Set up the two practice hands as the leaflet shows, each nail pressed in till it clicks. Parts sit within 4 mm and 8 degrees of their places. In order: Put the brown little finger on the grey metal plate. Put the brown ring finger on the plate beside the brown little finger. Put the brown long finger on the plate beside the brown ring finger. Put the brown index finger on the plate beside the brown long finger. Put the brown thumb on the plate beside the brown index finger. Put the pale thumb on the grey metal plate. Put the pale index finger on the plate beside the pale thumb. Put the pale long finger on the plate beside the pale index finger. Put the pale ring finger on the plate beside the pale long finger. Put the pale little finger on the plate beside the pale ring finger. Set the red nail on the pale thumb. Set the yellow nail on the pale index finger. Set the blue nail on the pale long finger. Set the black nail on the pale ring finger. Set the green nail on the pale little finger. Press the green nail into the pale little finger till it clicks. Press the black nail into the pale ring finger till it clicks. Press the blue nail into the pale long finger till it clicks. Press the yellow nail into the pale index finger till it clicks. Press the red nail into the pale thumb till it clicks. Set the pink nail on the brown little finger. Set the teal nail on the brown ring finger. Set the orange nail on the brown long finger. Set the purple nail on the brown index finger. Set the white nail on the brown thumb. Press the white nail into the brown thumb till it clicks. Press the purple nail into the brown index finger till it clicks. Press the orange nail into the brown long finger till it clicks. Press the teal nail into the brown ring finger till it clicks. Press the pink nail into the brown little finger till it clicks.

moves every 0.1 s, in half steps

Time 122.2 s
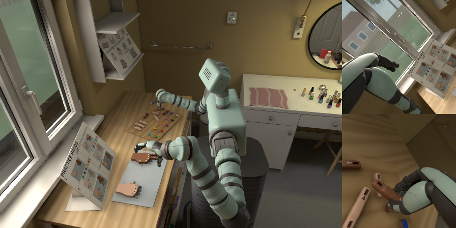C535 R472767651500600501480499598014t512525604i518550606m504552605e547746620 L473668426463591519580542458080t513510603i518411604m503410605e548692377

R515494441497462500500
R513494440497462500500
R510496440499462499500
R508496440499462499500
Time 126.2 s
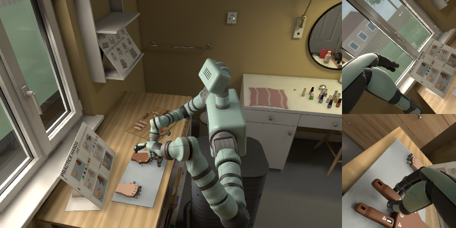C535 R467772529500600500467500406013t513525605i518551606m504552605e517743607 L473669425463591520580542458080t513510603i518411604m503410605e548692377

hold
R502498504
hold
R501502501t501512497
R501508501500502500500
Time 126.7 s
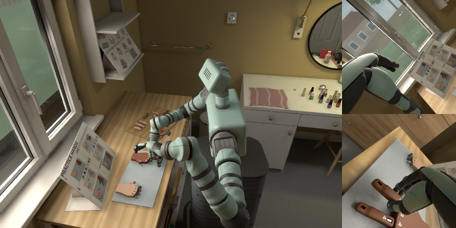C535 R467772529500600500467500406013t513525605i518551606m504552605e518744607 L473669425463591520580542458080t513510603i518411604m503410605e548692377

R500512503
R500514503e509512492
R501514501
R501514501
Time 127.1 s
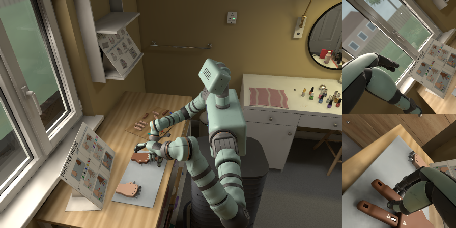C535 R467776529501600500466500406013t512525605i518551606m504552605e519746606 L473669425463591520580542458080t513510603i518411604m503410605e548692377

R501514501499502501500
R501510501499504501500
R501506501500506500500
R501506501500506500500
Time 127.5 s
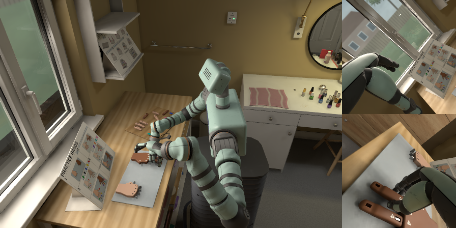C535 R467778529500600499463499407013t512525605i518550606m504552605e521747605 L474668425463591520580542458080t513510603i518411604m503410605e548692377

R501510501500504500500
R501512501500504500500
R501510501
hold
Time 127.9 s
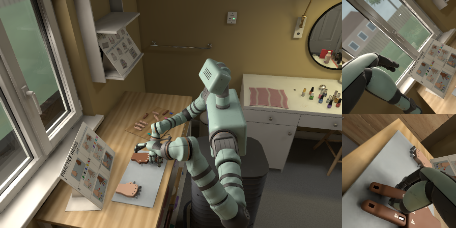C535 R467780529500600499461500408003t513532603i517545605m504549604e522748605 L473669425463591520580542458080t513510603i518411604m503410605e548692377

R501498501t500504499i500495499m500499500
Rt500501500i500497499
Rt500499500i500498499m500501500
Ri500498499
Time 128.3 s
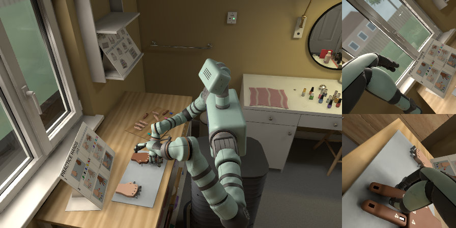C535 R467780529500600499461499408004t512530604i518545605m504549604e522748605 L473669425463591520580542458080t513510603i518411604m503410605e548692377

Rt501502500i500498500m500500501
Rm500499500
R503496503m500499500
Rt500504499i500497499m500499500
